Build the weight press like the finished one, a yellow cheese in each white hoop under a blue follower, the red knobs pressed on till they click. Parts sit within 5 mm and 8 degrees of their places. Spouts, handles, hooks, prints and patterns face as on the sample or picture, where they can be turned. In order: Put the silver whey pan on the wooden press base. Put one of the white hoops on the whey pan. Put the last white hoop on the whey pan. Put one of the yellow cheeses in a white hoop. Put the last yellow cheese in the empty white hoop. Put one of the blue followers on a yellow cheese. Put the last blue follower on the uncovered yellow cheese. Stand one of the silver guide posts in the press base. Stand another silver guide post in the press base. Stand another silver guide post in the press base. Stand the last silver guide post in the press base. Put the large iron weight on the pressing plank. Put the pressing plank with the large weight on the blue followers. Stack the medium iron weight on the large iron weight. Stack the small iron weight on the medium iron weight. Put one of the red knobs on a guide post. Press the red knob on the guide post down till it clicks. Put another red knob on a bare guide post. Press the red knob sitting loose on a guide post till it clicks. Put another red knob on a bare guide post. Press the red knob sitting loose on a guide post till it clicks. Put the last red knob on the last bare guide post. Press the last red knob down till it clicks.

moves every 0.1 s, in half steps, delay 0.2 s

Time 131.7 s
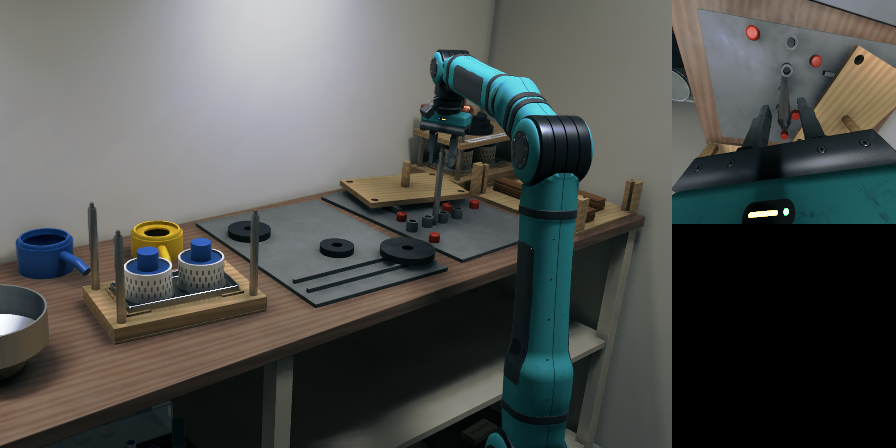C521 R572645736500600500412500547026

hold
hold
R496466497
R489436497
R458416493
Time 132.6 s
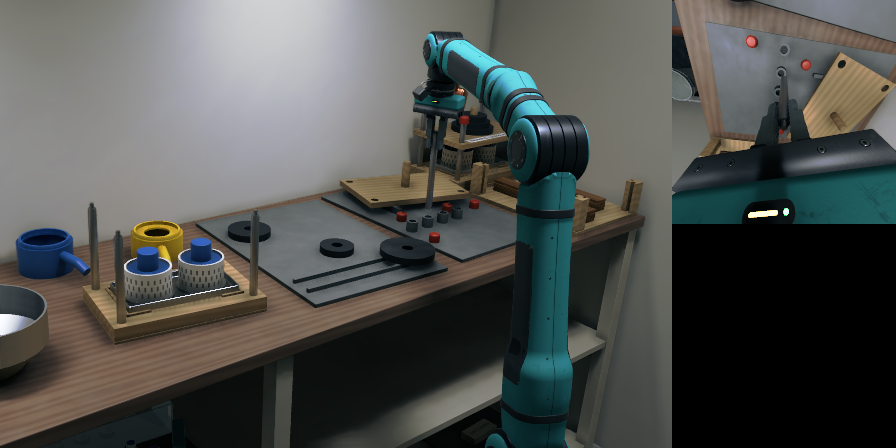C521 R562632734500600500412500547015

R376472416
R380478410
R381482407
R382486406
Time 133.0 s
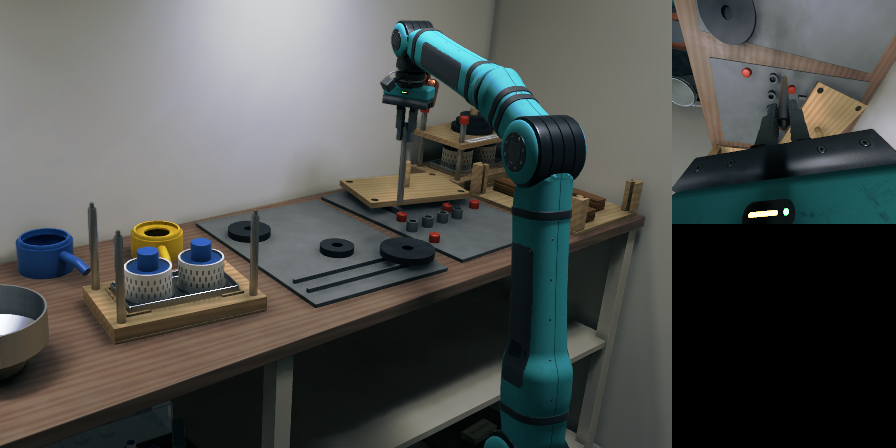C521 R543627723500600500412500547015

R383490403
R385490402
R386490400
R386492400
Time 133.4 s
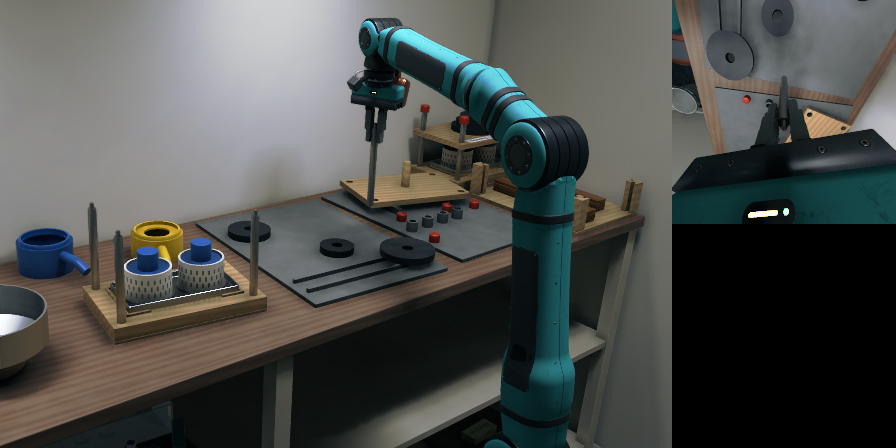C521 R524625708500600500412500547015

R386496400
R388498399
R388498399
R388500399
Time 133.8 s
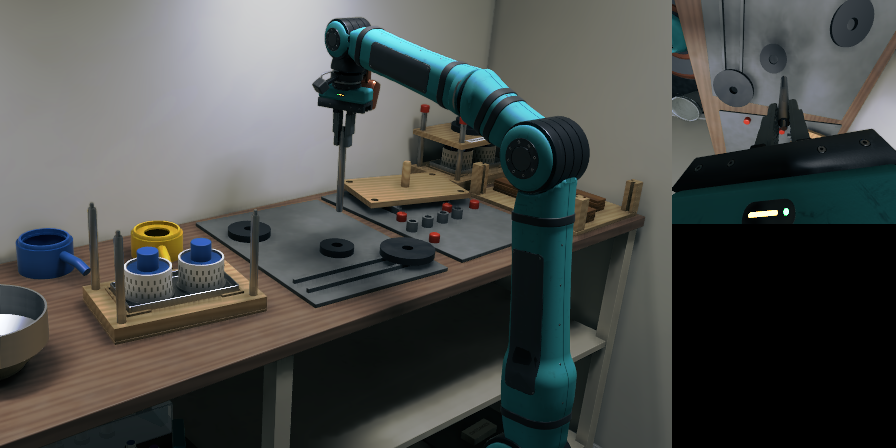C521 R506625693500600500412500547015

R389502400
R389504401
R387504401
R387506401
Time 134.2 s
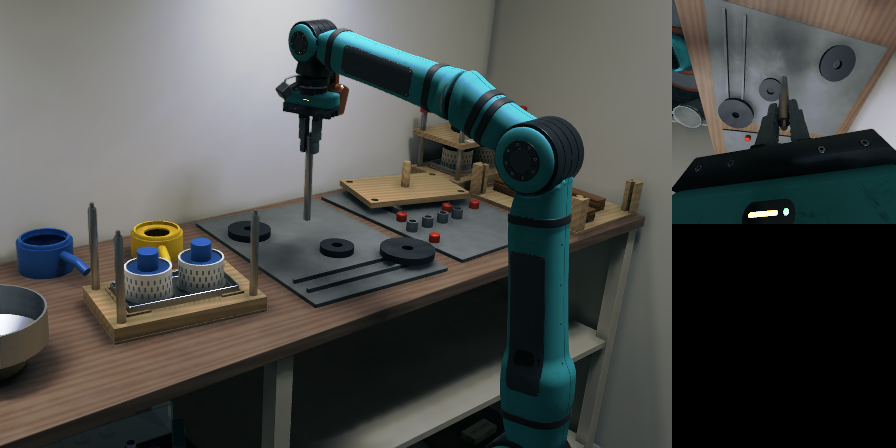C521 R488625677500600500412500547015

R387510401
R387514401
R388516403
R391522409
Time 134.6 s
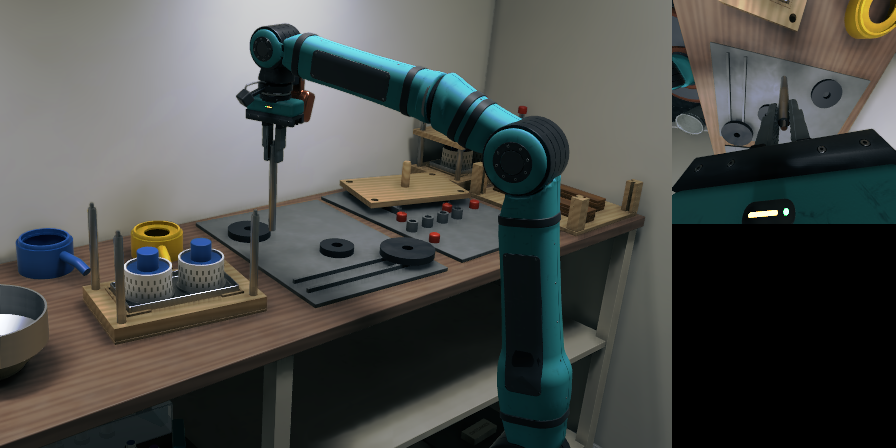C521 R470627662500600500412500547015

R400528417
R422532435
R446532454
R473526474
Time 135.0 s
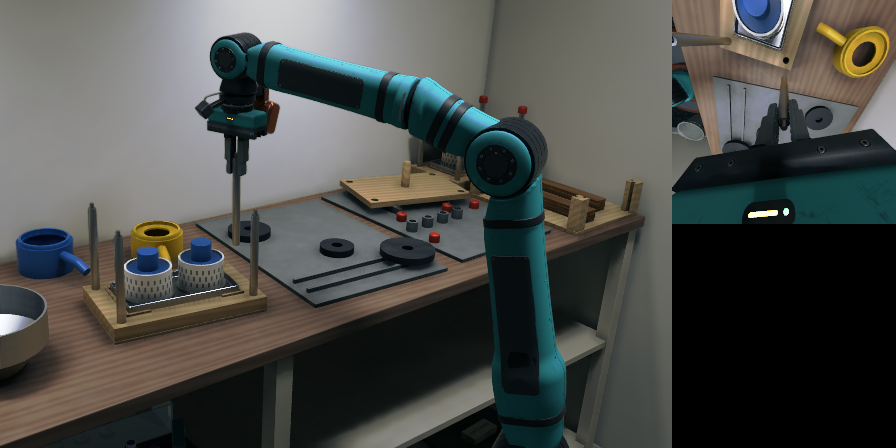C521 R453631649500600500412500547015

R487522489
hold
hold
hold
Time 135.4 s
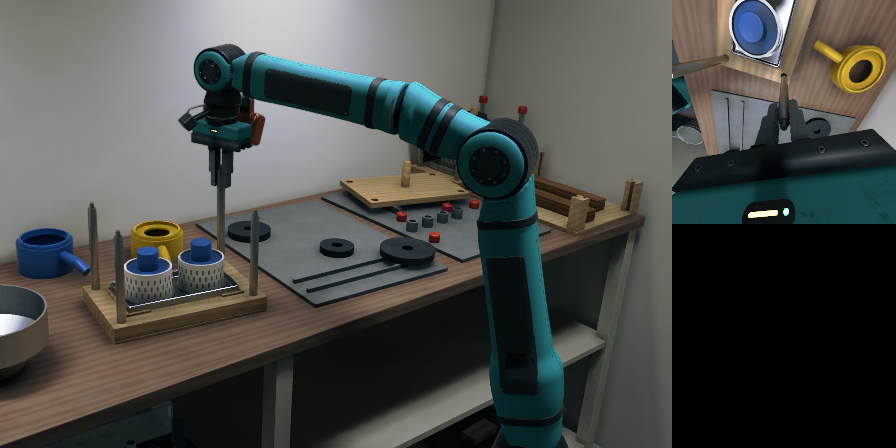C521 R449635646500600500412500547015

hold
hold
hold
R504496500
R506496499
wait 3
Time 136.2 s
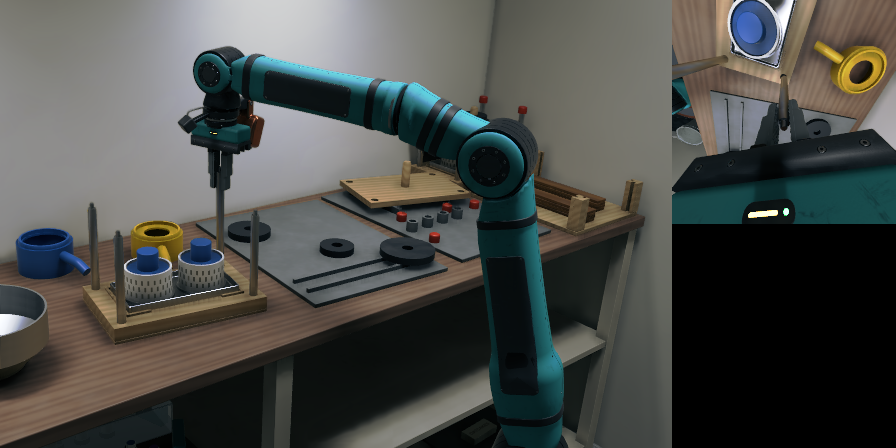C521 R449636646500600500412500547015

hold
R504510498
R503524496
R503530496
R503526496
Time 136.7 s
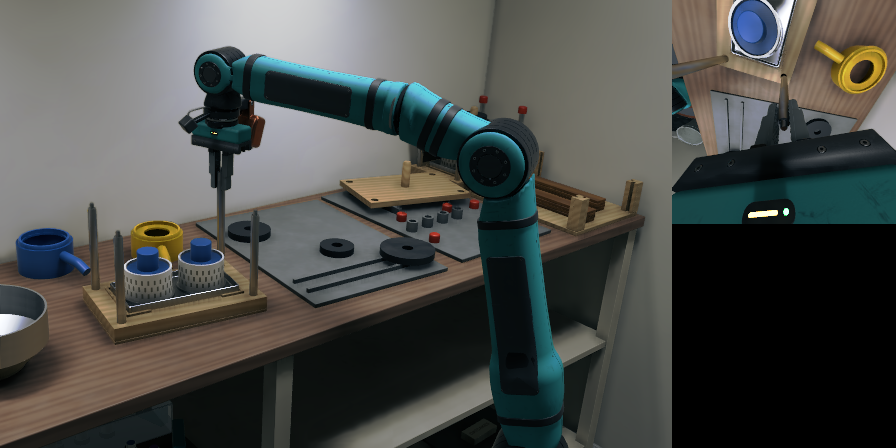C521 R450637646500600500412500547015

R504516498
hold
hold
hold
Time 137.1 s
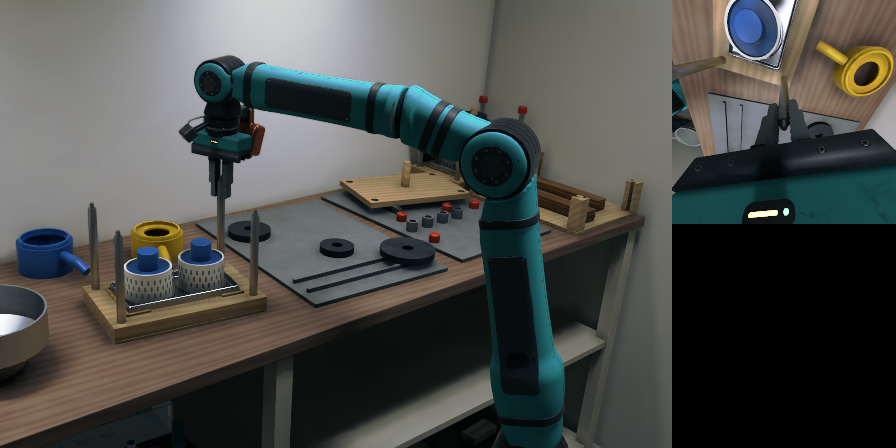C521 R450640645499600500412500547015

R502516499
R502524499498502501500
R502530499
R503530501
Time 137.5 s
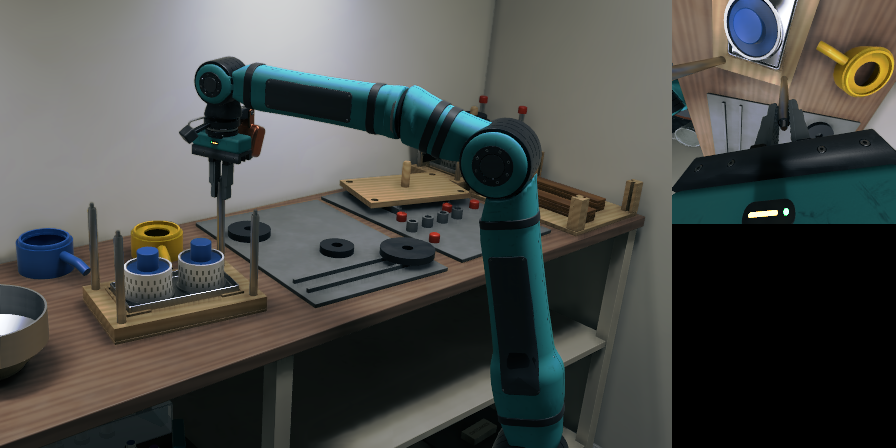C521 R450641645499600500412500547015

R503528501
R501528502
R501534502
R499540503
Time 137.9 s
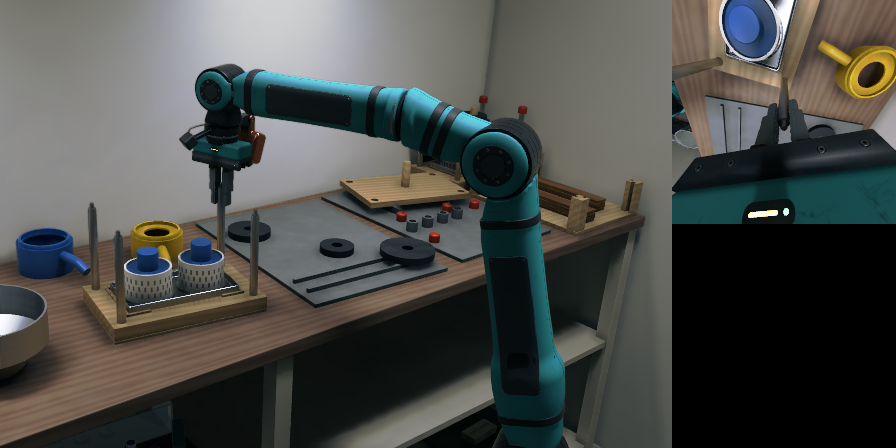C521 R450645645499600499412500548015

R500536500
R498536501
hold
hold
R500516500
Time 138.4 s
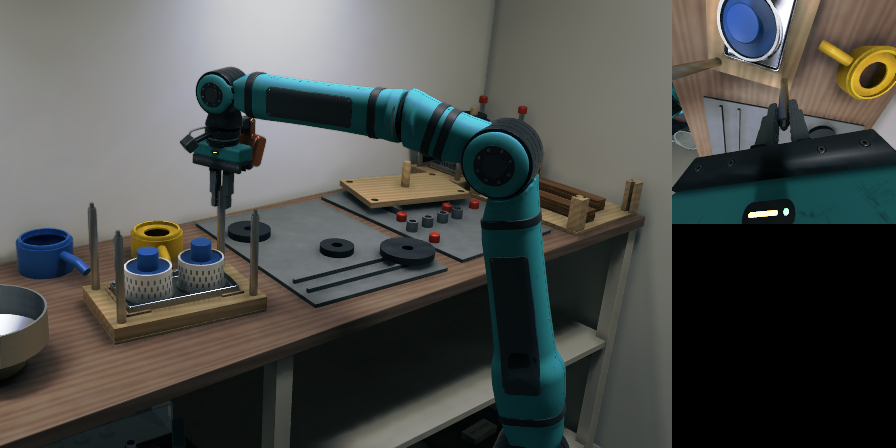C521 R450646645499600499412500548015

R502498499
R502494499
hold
hold
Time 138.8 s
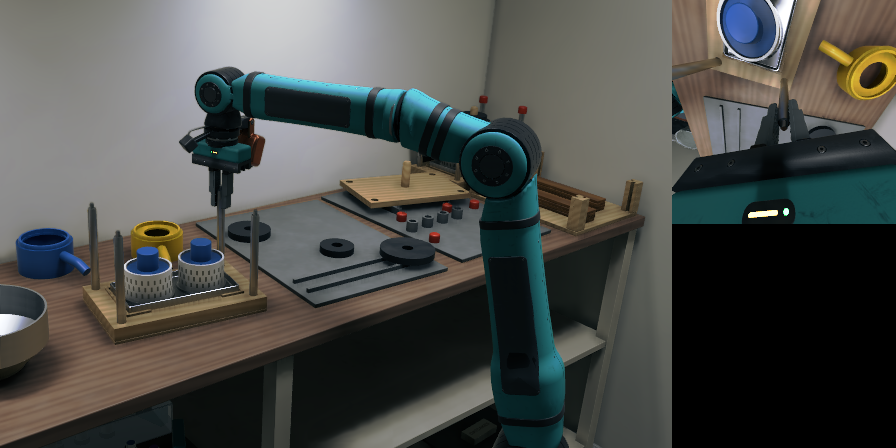C521 R449646646500600499412501548015

hold
hold
hold
hold
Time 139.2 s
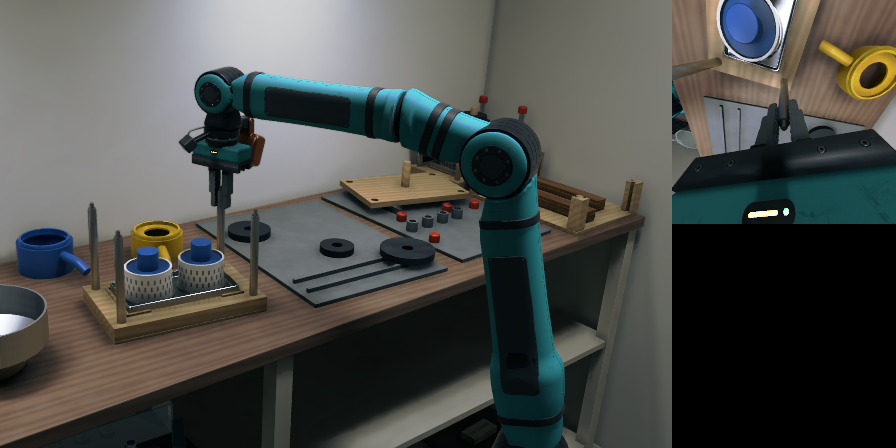C521 R450646646500600499412500548015

R504494500500498500519
hold
hold
R502498499
hold
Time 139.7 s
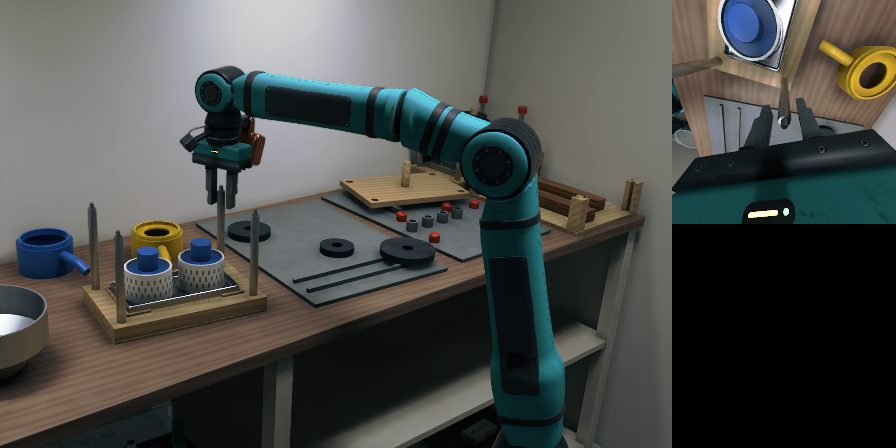C521 R450645646500600499412500547034

hold
R502468499
R505436502
R515410519
R530406540
R560434559
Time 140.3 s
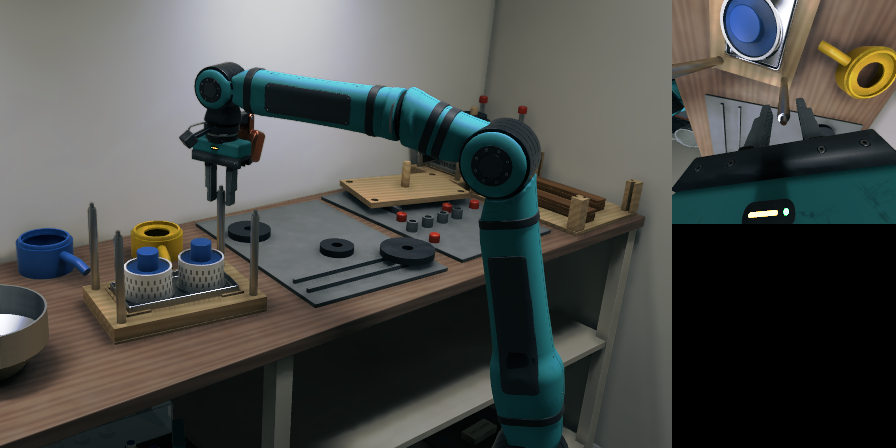C521 R450640646500600499412500547034

R590468568500500500506
R615500564
R628518554500500500504
R634528544502496499500
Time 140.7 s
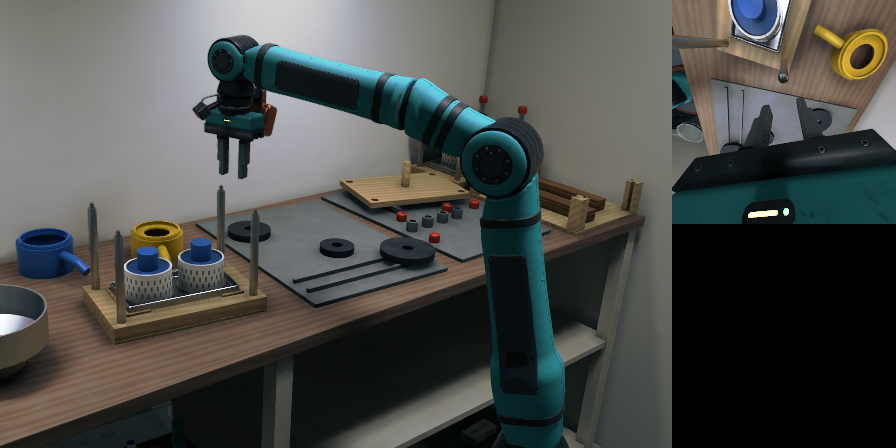C521 R459631655500600499412500547040

R636534539502490499505
R636540535502480499500
R636544534502470499505
R636548531502462499500
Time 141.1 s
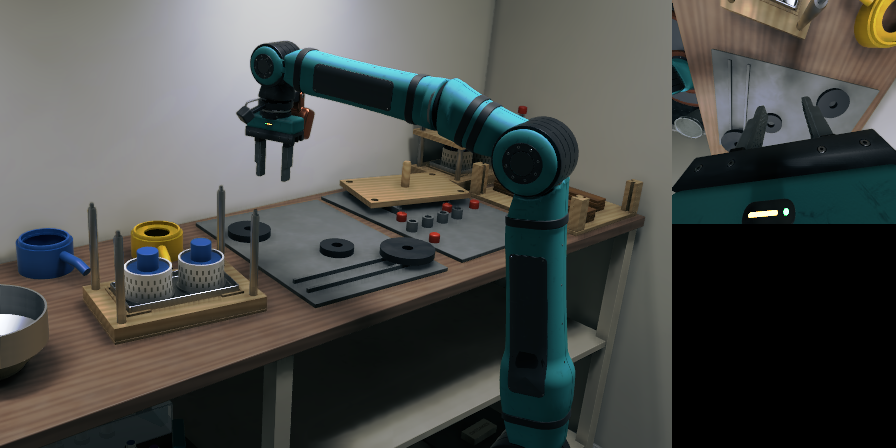C521 R480636662500600499410500544049

R636548530502458499504
R635552528502458499500
R634554530502458499500
R630558530502458500500
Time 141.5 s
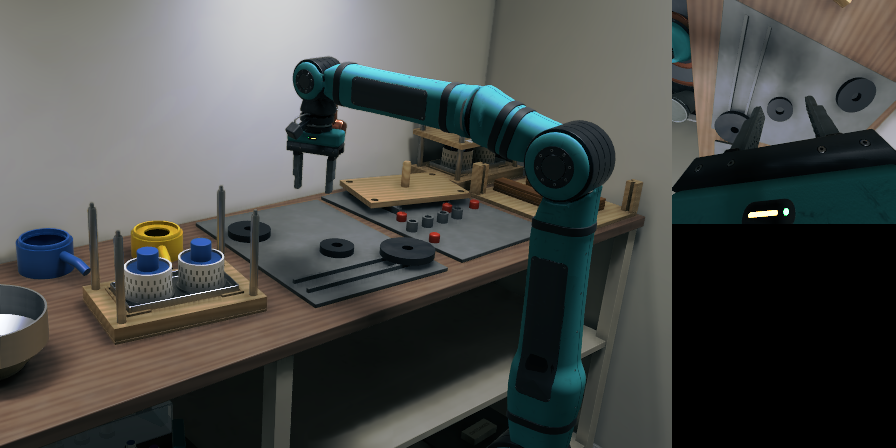C521 R501643668500600499403500525058

R629560529502458500500
R626566530502460500500
R622570530502460500503
R610576528500464498500
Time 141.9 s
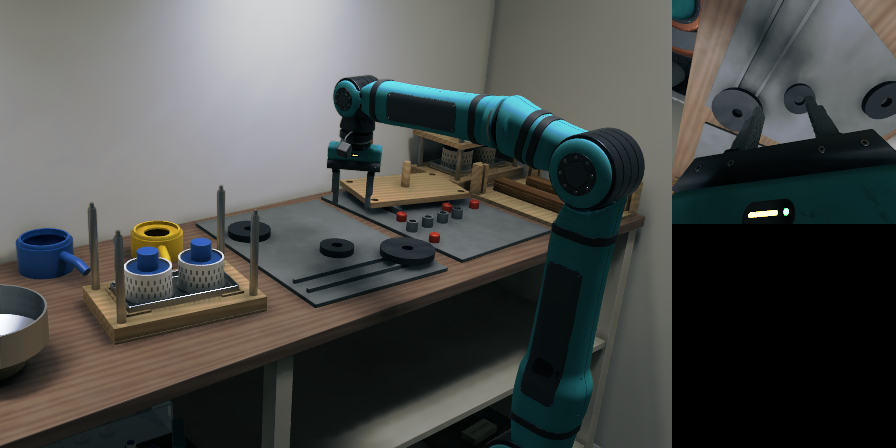C521 R521653673500600499400500502058

R595576526500470498500
R566570517500478498500
R539558510
R518542503
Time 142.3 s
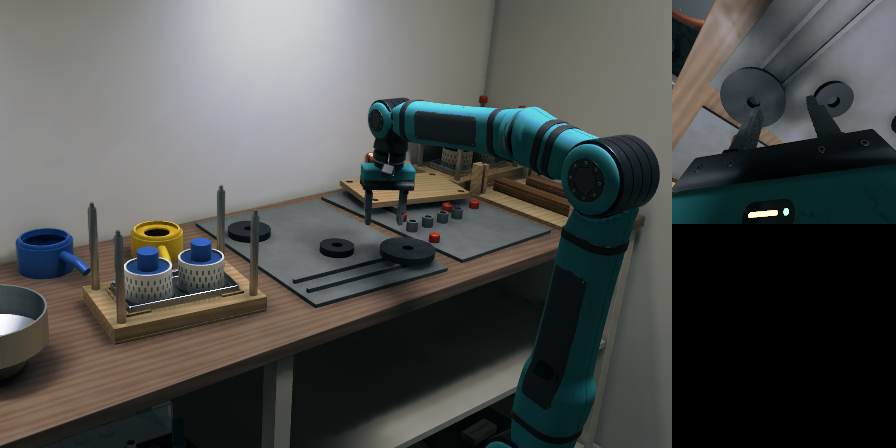C521 R538665677500600499401500483061

R508528500
R504516499
R502506498
hold
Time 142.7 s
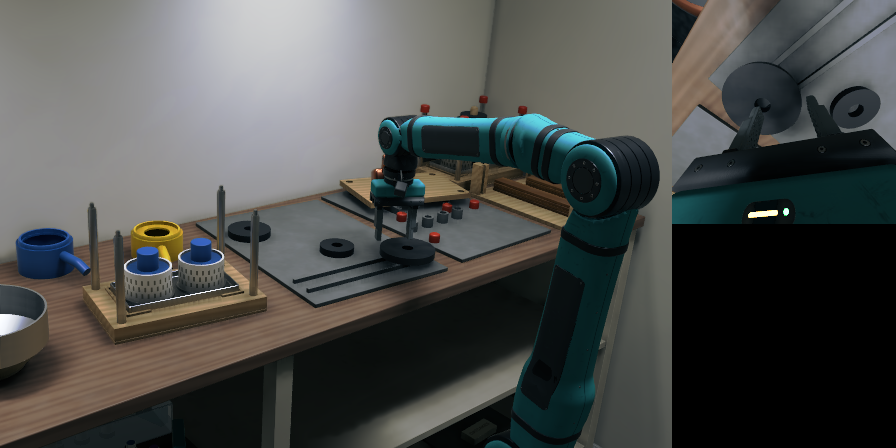C521 R541672678500600499402500480061

hold
hold
hold
R500498498
R498498498
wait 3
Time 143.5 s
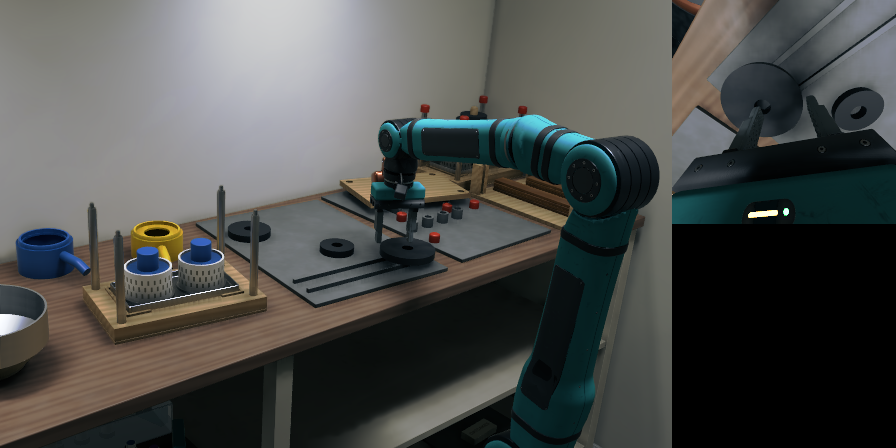C521 R541673678500600500402500480061

R500518498
R500536500
R500544500
R500538500
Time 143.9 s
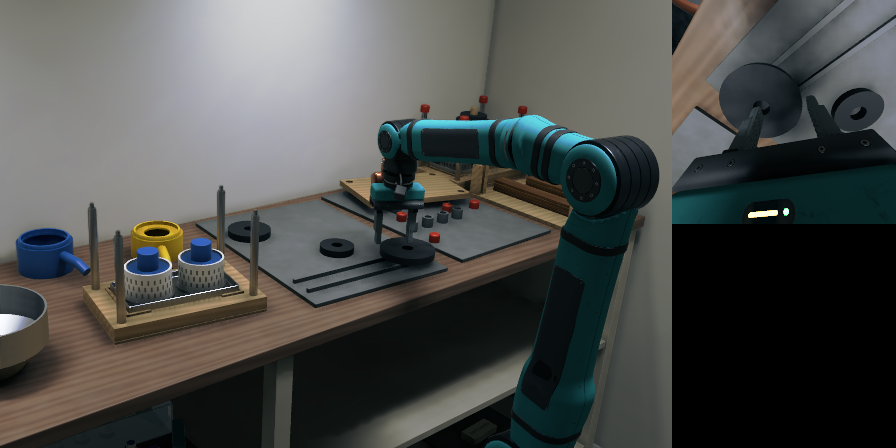C521 R541675678500600500402500480061

R502524498
R502512498
hold
R500500498502500500460
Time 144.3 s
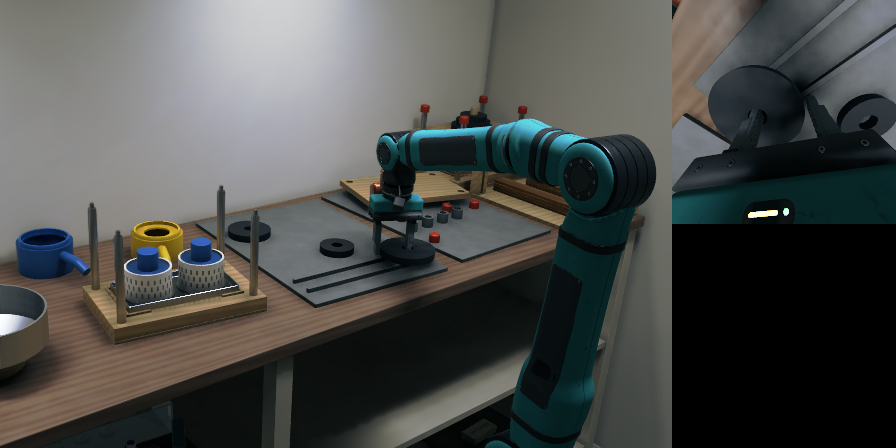C521 R541680678500600500402500480061

R500498498502500500460
R500498498500500500460
R500498498500500500490
R500498498500500500490
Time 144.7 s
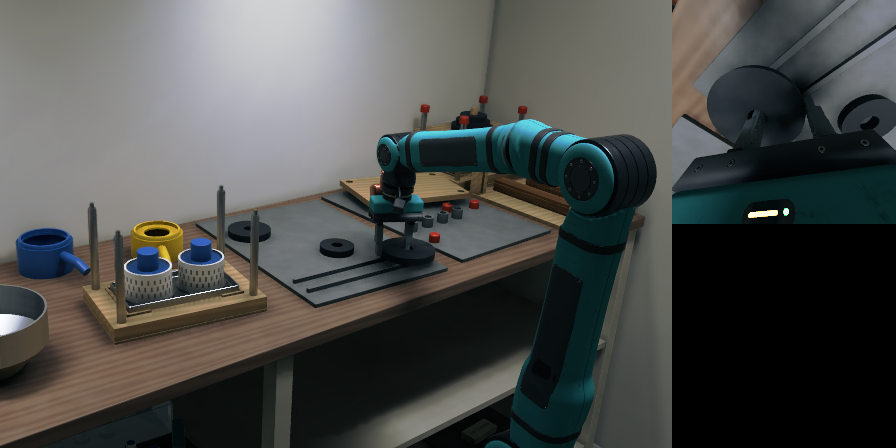C521 R541681678500600500402500480053

R502498498500500500490
hold
hold
R500498498
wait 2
R502472509500496500500
R506448520500490500500
R513430546500476500500
R521420570502464498500
R524432589501456498500
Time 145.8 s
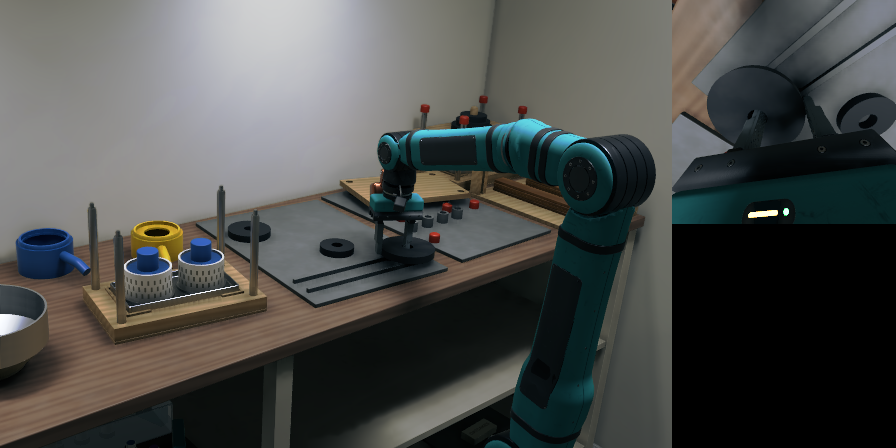C521 R541677680499600499403499477053

R526444597501454498500
R528456599501452498500
R528464600504452497500
R529470601502452497500
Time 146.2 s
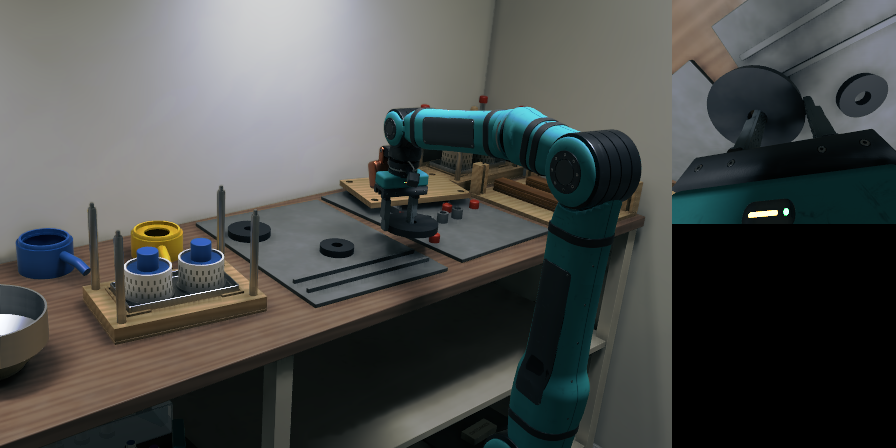C521 R545668694499600499411499455053

R528474600502452497500
R527476600502452497500
R526478599501450498500
R526480599501452499500
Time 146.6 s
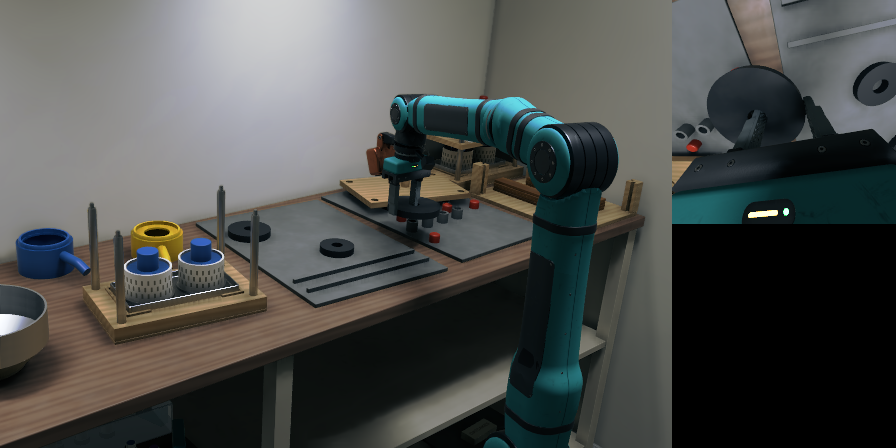C521 R549665710499600499426499432053

R526484599501452499500
R527488601503452498500
R526490600503452498500
R527494600503450498500
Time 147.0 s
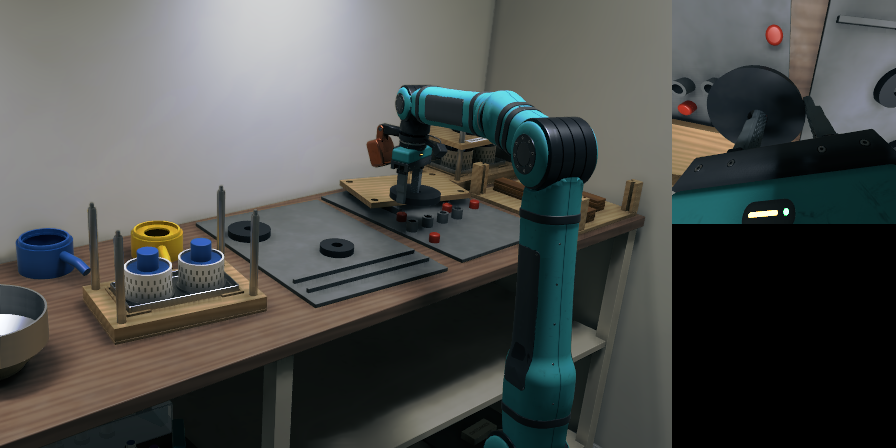C521 R553663726499600498447498415053

R526500599504452498500
R525508594504454499500
R523512585504458499500
R517514568504468499500
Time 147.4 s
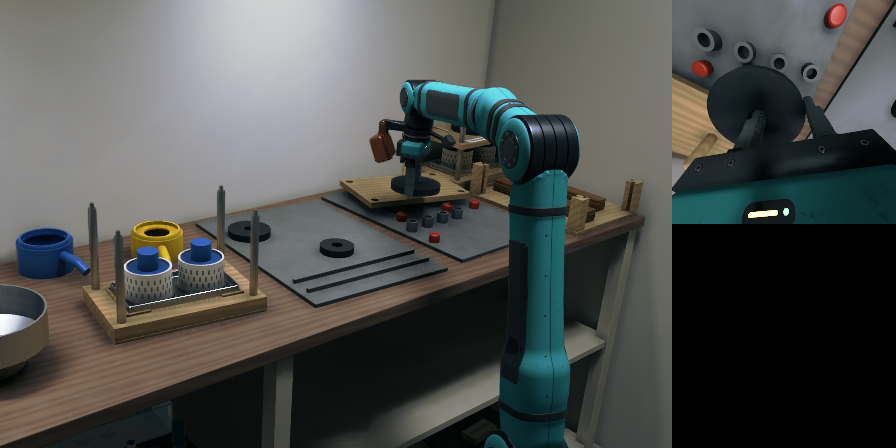C521 R557664742500600499472499404053

R513514548502476500500
R508512527
R503508512
R500502504504498500500
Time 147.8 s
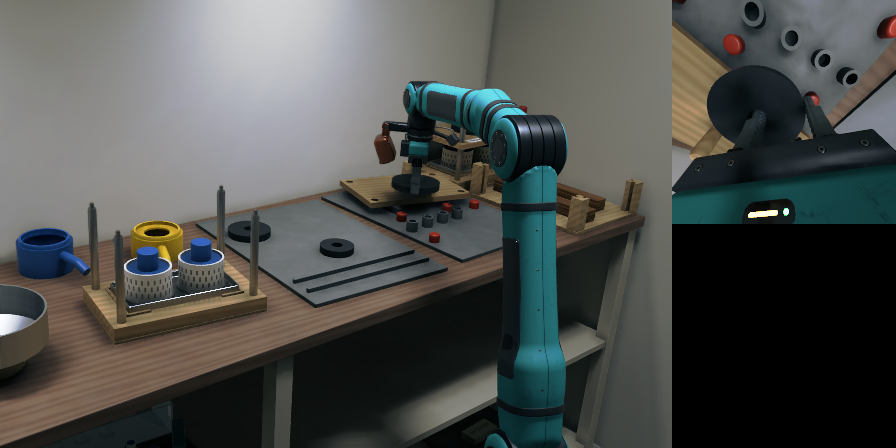C521 R560668753500600498490498401053

hold
hold
R500492498506500500500
R500490498
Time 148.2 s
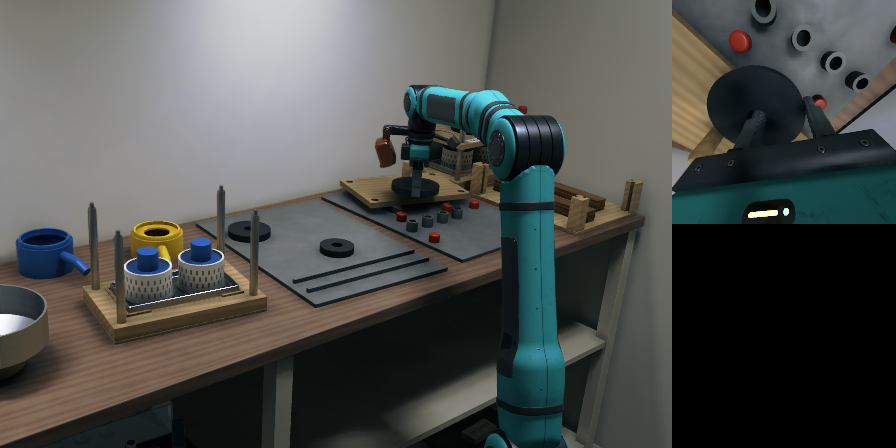C521 R560670754500600499492499400053

hold
hold
hold
hold
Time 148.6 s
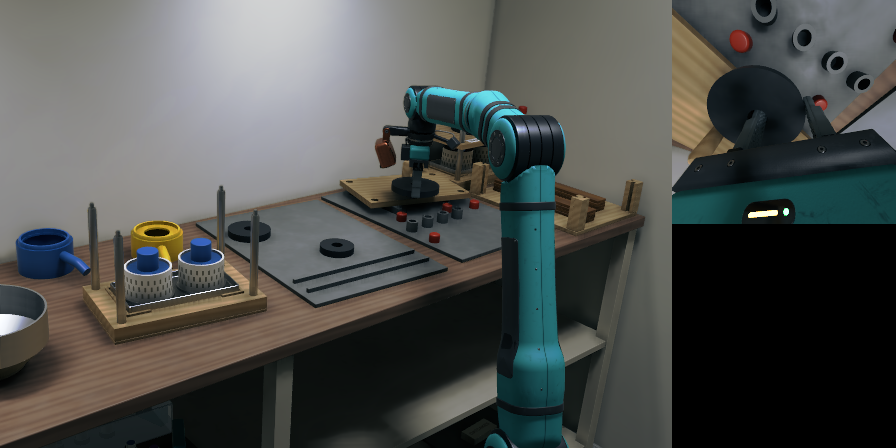C521 R560670754500600500492500400053

R498504498
R496516498
R496522498
R498518500
hold
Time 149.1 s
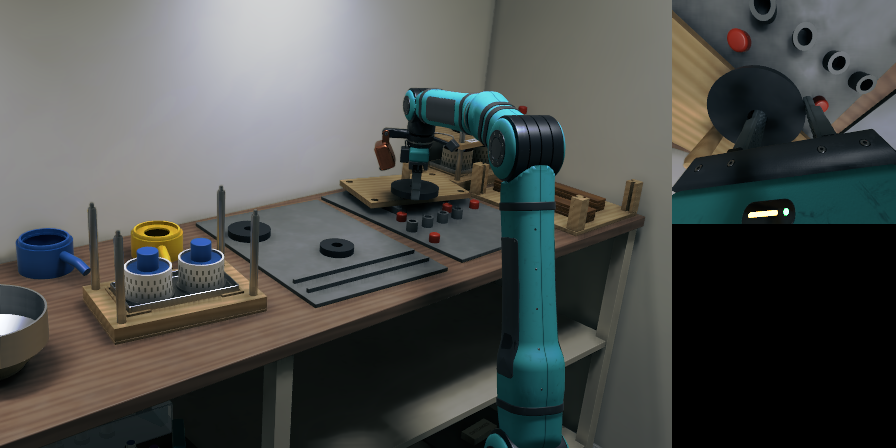C521 R560673754500600500492500400053

R500498498
hold
R500492498
hold
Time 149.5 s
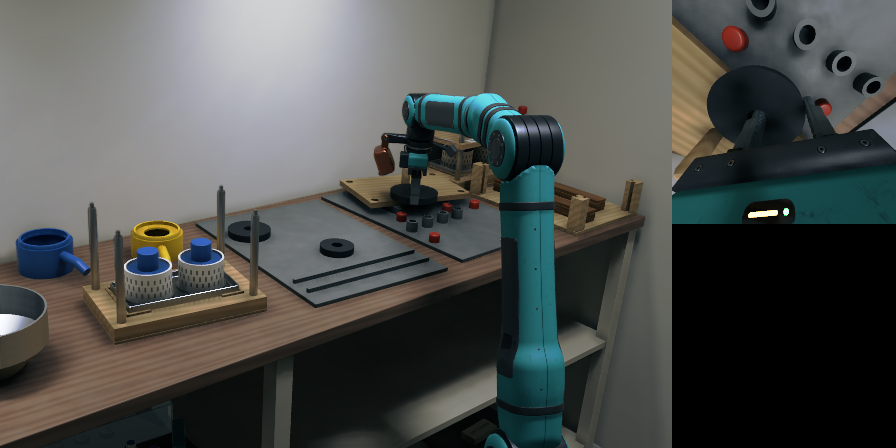C521 R560675754500600500492500400053

hold
R500498498500500500510
R500498498500500500505
hold
hold
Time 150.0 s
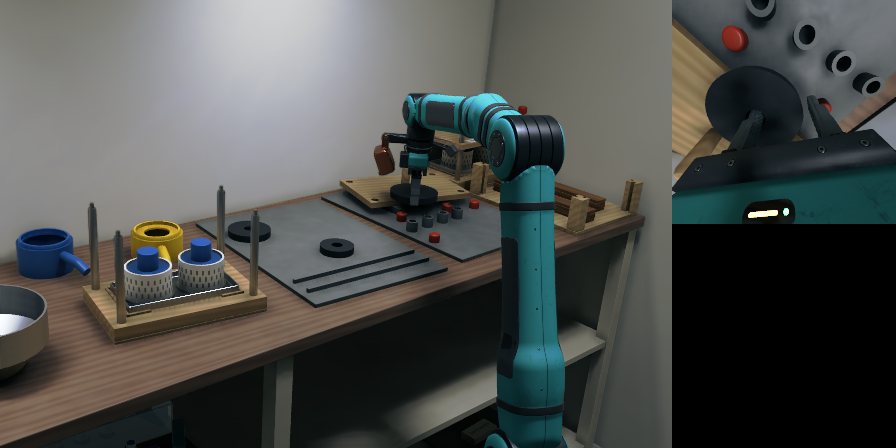C521 R560674754500600500492500400058

hold
R500500498
hold
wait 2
R500470498504500500500
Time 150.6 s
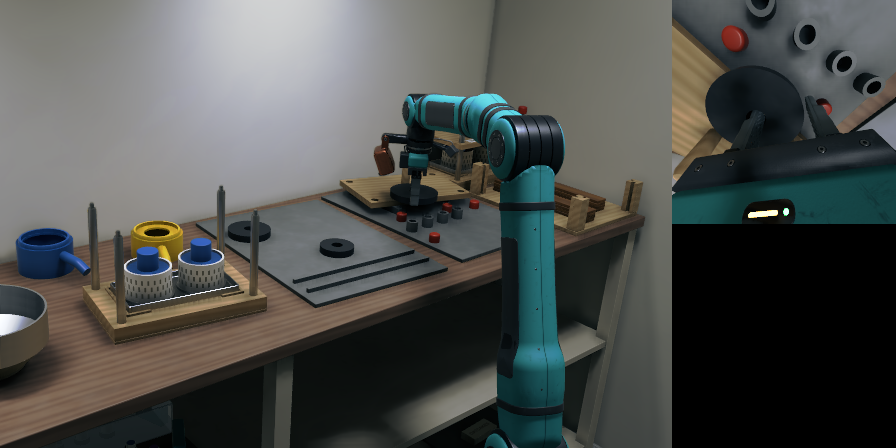C521 R560675754500600500492500400058

R500448496508500499503
R499444492522500498500
R499460490534500497503
R499474488544500496500
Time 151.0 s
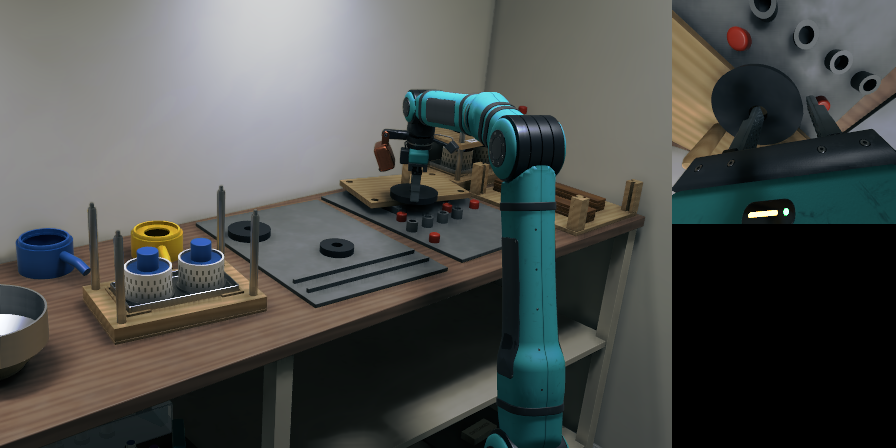C521 R560670754500600504492504400061

R499482488548500496503
R501484486552500496500
R499486486552498496503
R499486486552498496500
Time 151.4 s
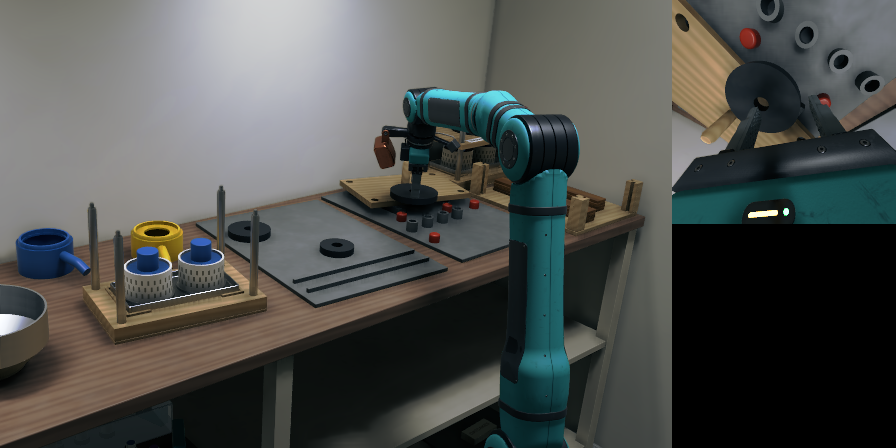C521 R560667752503596528492528404067

R499486486552498496506
R499488488552500496500
R499490490552500496506
R499492492552500496500
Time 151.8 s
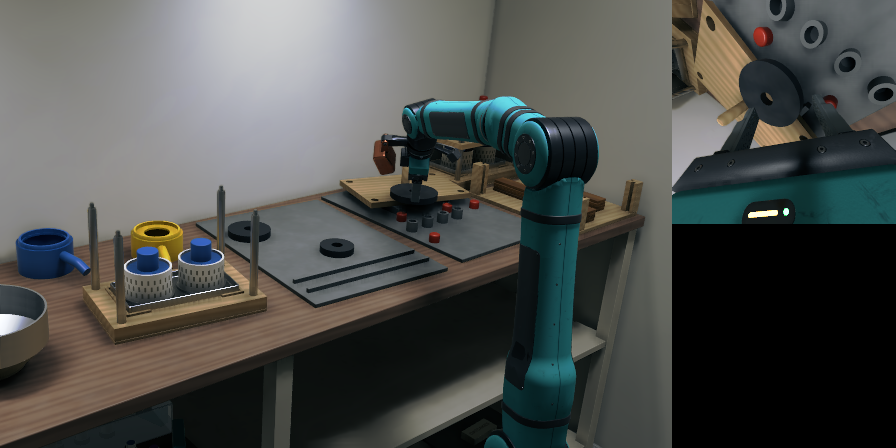C521 R560665751505584554493554416076

R499492492550500496505
R497494492548498498500
R497494492546498498505
R499494492544498496500
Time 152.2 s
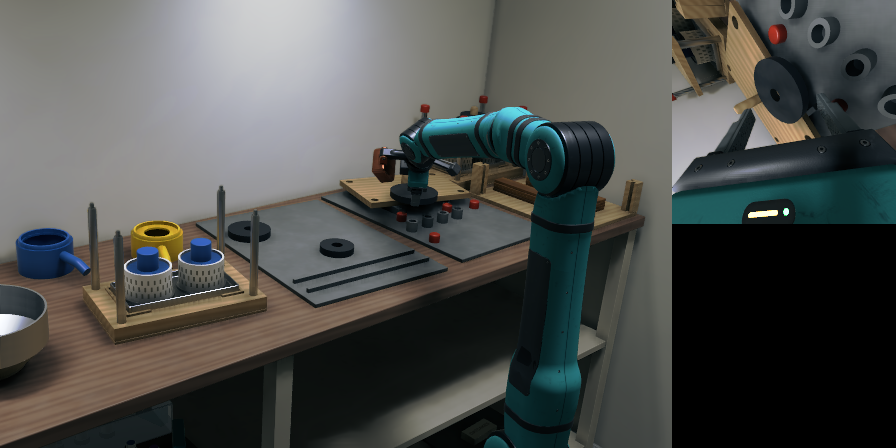C521 R560664750507566575494575434087

R497494492542498496505
R497494492538498497500
R498496494534498497500
R500496494530500498500
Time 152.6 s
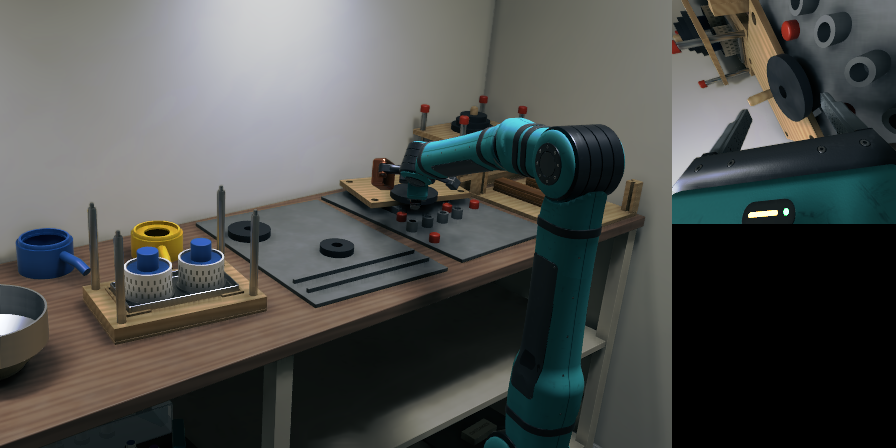C521 R560663749508547588496588453097

R498494496524500498503
R498494496518500499500
R498494496512498501500
hold
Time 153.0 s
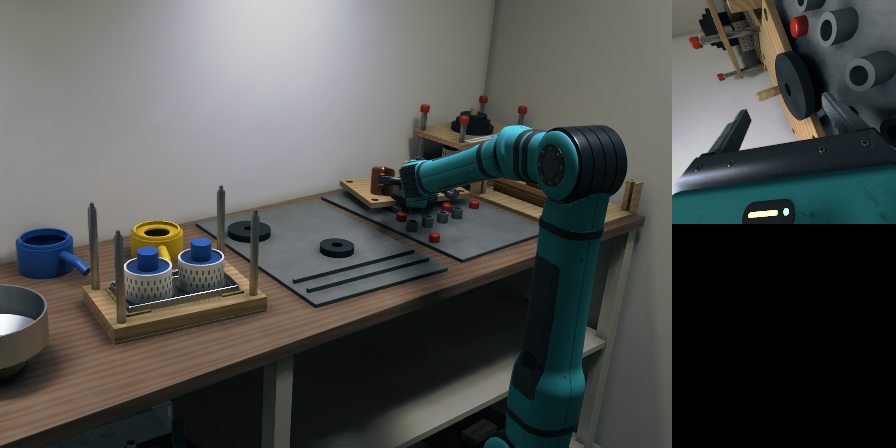C521 R559663748508534594497594466100

hold
R502496498502500500500
hold
hold
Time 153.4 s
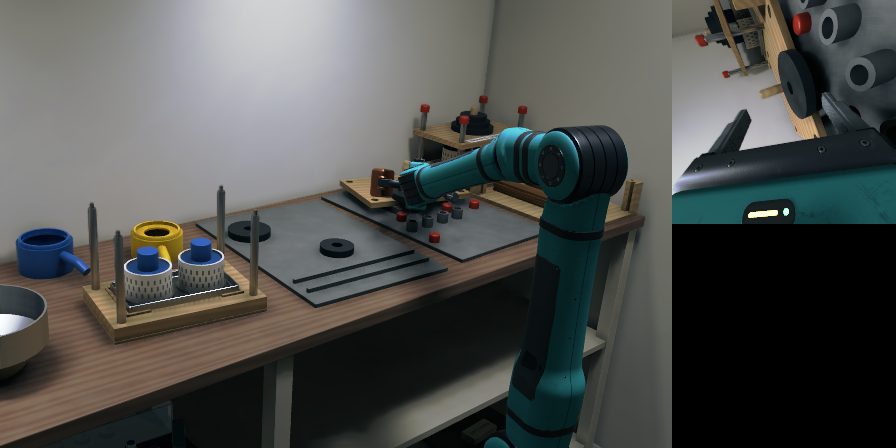C521 R559663748507532595497595468100

R500498500
R500498502
R501504518
R505510536
R506516552
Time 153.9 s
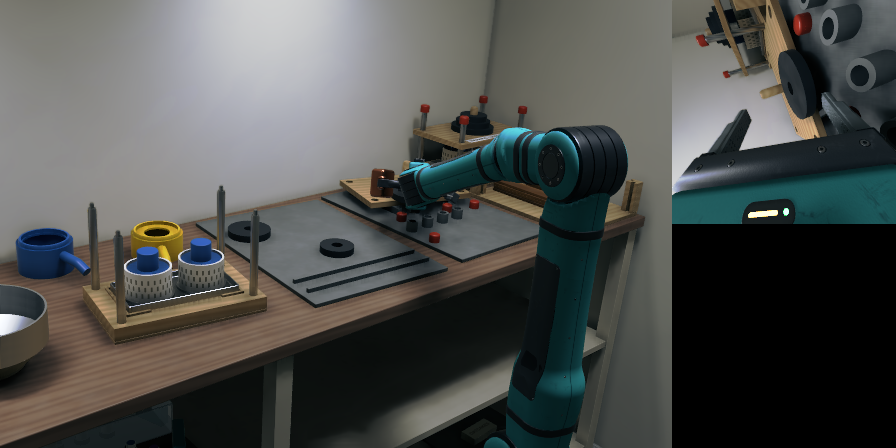C521 R559663749507532595497595469100

R506518558
R506514550
R503510540
R502504524
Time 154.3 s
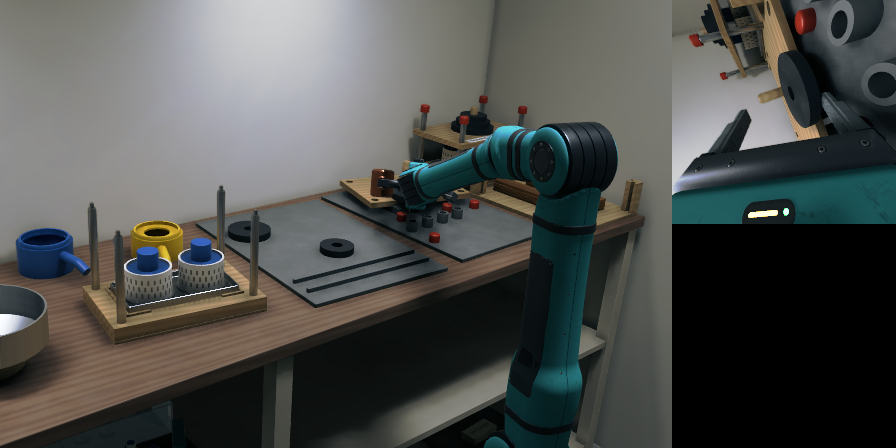C521 R560666756507532595497595468100

hold
hold
R502498498500500500460
R502498498500500500460
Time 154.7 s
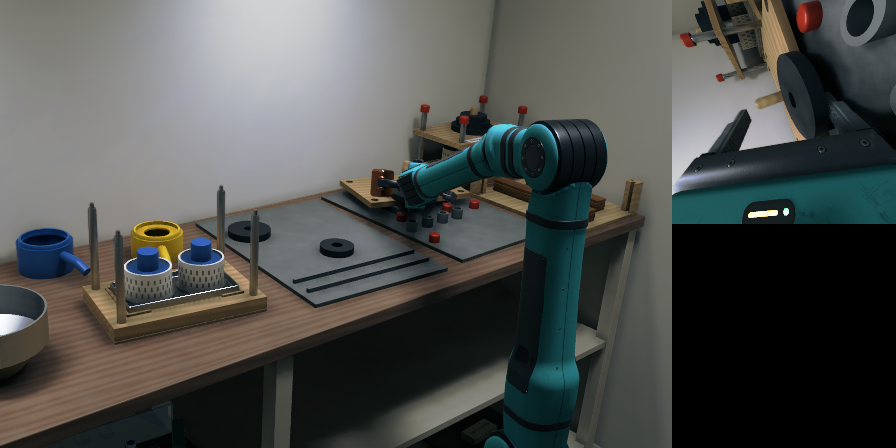C521 R560667761507532595497595468100

R502496498500500500460
R502494498500500500460
R500494498500500500460
R500496498500500500469
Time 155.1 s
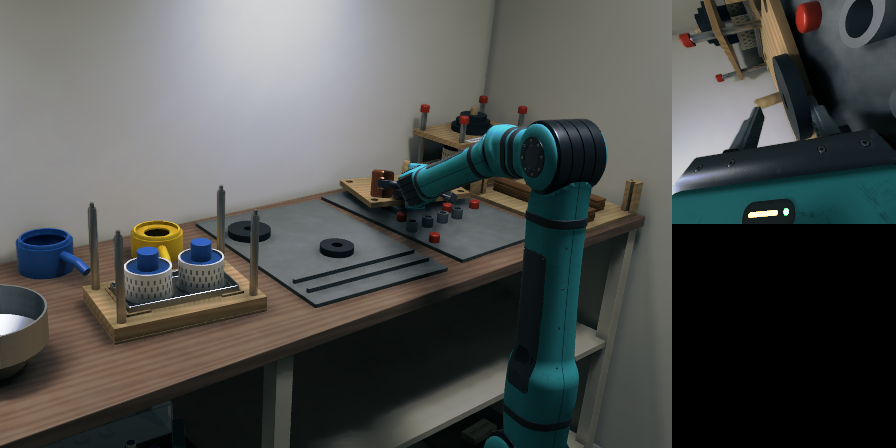C521 R560667761507532595497595469041

hold
hold
hold
hold
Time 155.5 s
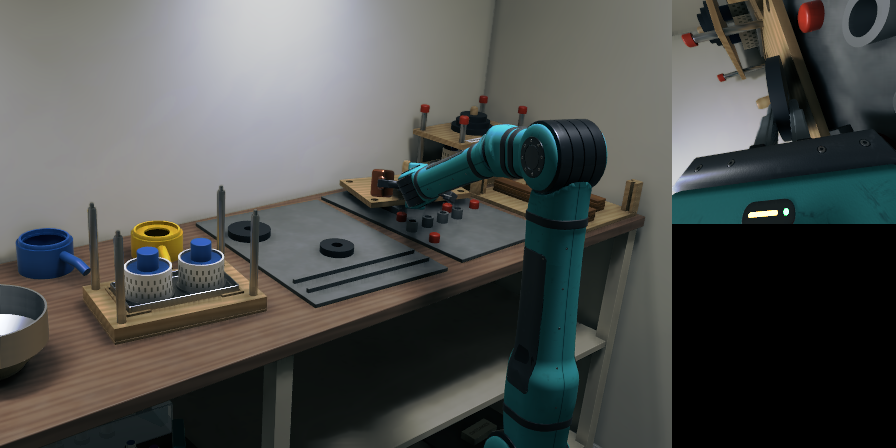C521 R560667761508530595497595470016

R500466498
R500432498
R500388502502500500500
R499360510512500499500
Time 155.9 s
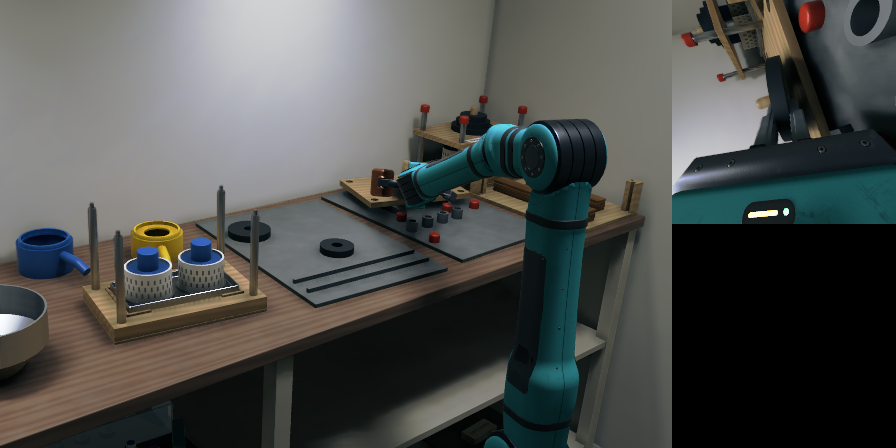C521 R560665761507534594497594466016

R492370533524500498500
R485400561536500497500
R478448582544502497500
R477492586546500496500
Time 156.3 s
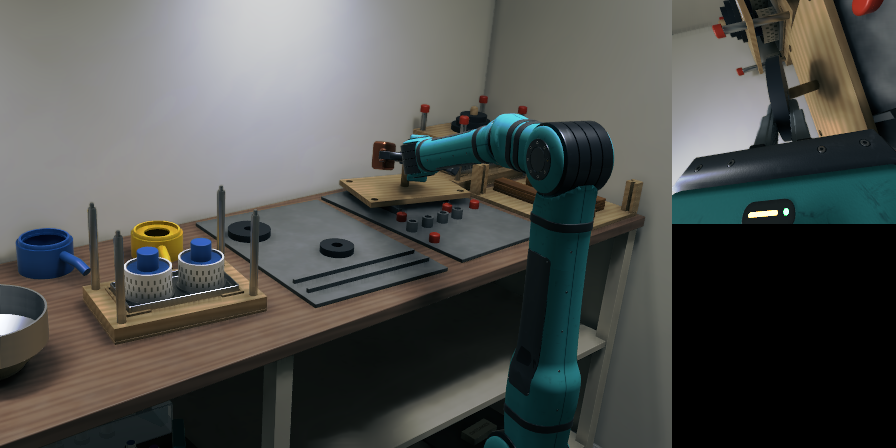C521 R559646765508526596498597474016

R479522566536498497500
R485536537524498498500
R493532514
R498524502
